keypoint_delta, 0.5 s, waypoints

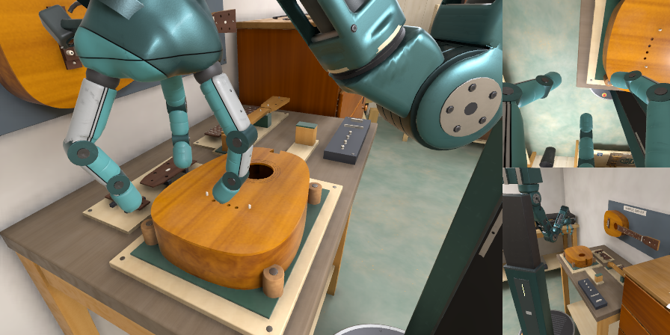R -67 132 217, 0 100 0, 79 0 62, 69, tips 0 -43 152, 37 21 153, -37 21 153. Base. Camera 343, -1 50 87, 100 2 0

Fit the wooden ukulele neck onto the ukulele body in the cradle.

R501500500497500497504500503t500499500i500501500m500501500 B514499439
